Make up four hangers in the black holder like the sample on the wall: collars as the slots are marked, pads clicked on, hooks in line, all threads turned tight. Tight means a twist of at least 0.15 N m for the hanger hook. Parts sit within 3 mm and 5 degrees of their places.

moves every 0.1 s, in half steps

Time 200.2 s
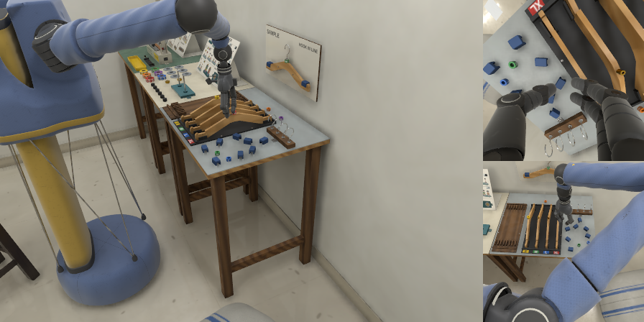C533 R484671625503600501525498597025t500475676i515523678m485524678e471545527

R460540406499528503500e475538411
R461542408499526503500e471538413
R460542406499528503500e466542410
R461540410499528503500e463542413
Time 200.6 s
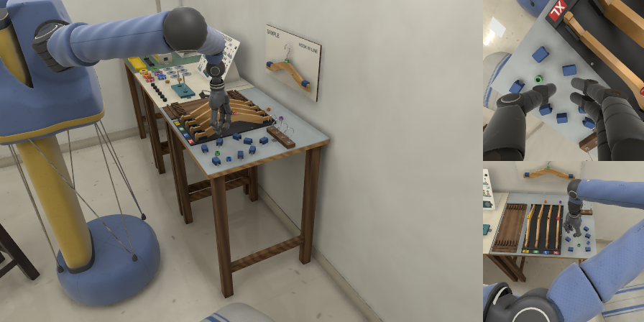C533 R476681604501600501545499590025t500475676i515523678m485524678e464553508

R465538415499526503500e461538420
R471534432499520503500
R477532451498514501500
R484522472498508501500
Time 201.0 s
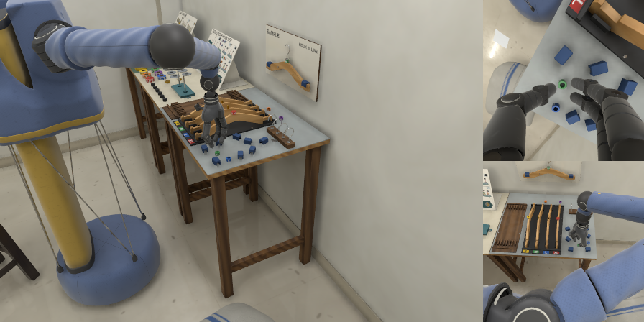C533 R471688591500600500556500583025t500475676i515523678m485524678e457560494

R492510488
hold
hold
R504508499
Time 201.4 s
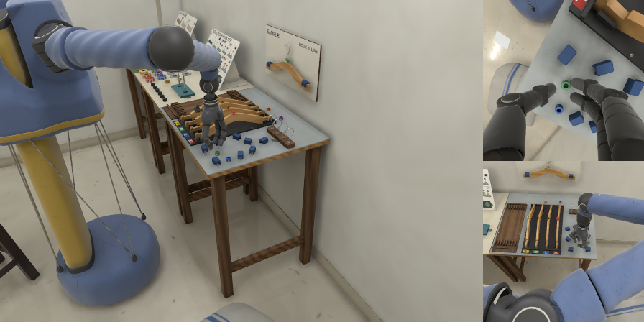C533 R471689590500600500557500582025t500475676i515523678m485524678e456561493

R508522497
R506530498
R500530500
R499526503
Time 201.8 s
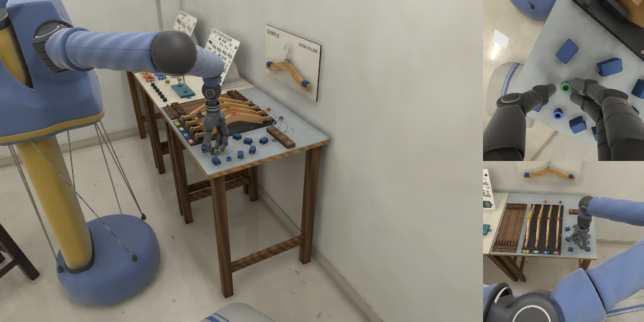C533 R472696589499600500557501582025t500475676i515523678m485524678e458564494

R499520503
R496510501
hold
hold
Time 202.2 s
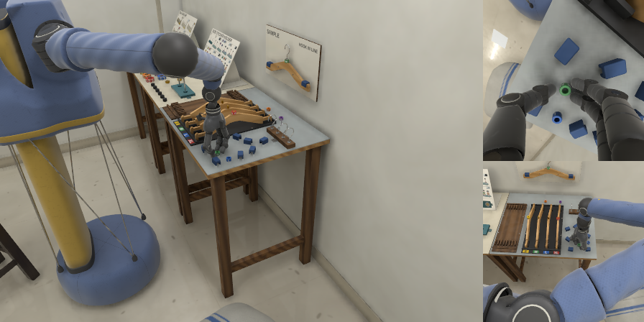C533 R472698590500600500557500582025t500475676i515523678m485523678e458565495

hold
R498498501t500503500i500497500m500496500
Rt500504500
Ri500496500m500495500
Rt500504500i500496500m500496500
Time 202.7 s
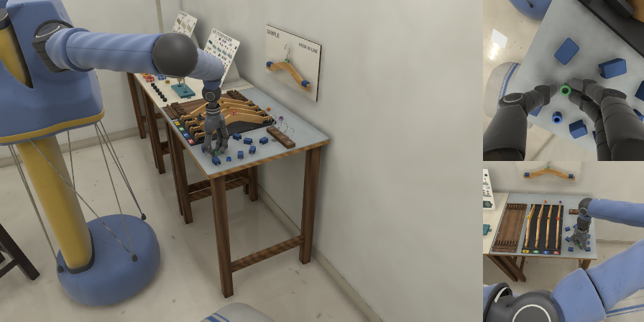C533 R472698590500600500557500582019t500479676i515520678m485520678e458566494

Rt500504500m500496500
Rt500504500i500496500m500496500
Rt500501500i500496500m500496500
Ri500501500m500499500
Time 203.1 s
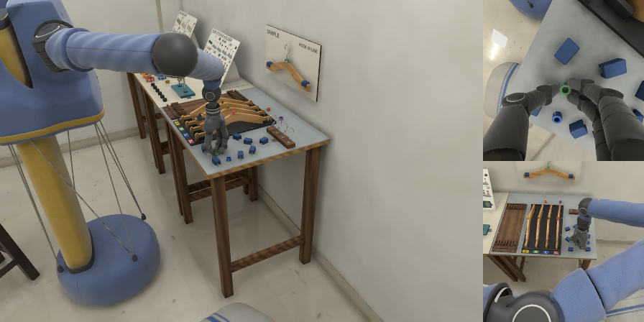C533 R472698590500600500557500582013t500482676i515516678m485517678e458565494

Rt500506498i500497499m500496499
Rt500512495i500493497m500492497
R498496501t500515494i500489496m500489496
R498484501
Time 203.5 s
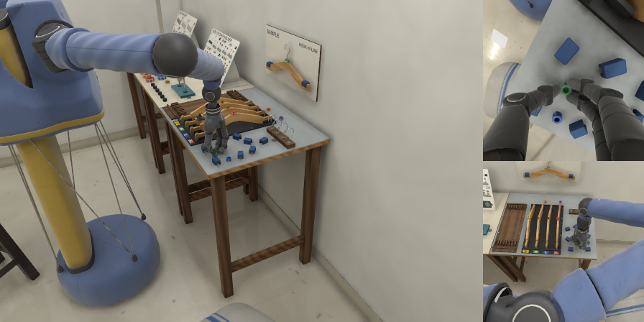C533 R472698589500600500557500582009t500484675i515516678m485516678e458565494

R497470503i500488496m500488496
R497460516
R498456532i500489496
R501454559
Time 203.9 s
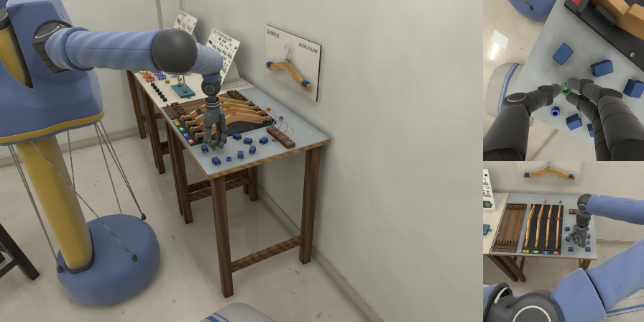C533 R472691593500600500557500582009t500484676i515516678m485515678e459562496

R502454582
R499456597
R498458602e541468592
R499458604
